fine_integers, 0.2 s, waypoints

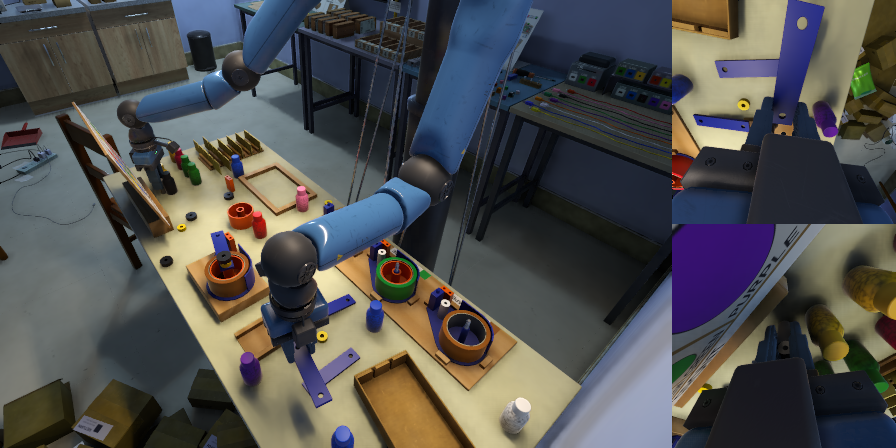R 528 -504 27, 0 0 -100, -60 -80 0, 17. L 529 265 100, 0 0 -100, 98 -21 0, 28. Base. Camera 698 582 694, -47 -59 -66, -78 62 0
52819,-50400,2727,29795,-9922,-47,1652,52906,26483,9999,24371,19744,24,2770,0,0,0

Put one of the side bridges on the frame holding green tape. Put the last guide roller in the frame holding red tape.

52789,-50386,2730,29792,-9919,-21,0,48308,24533,10196,24470,19692,-72,19,-5,7,-2
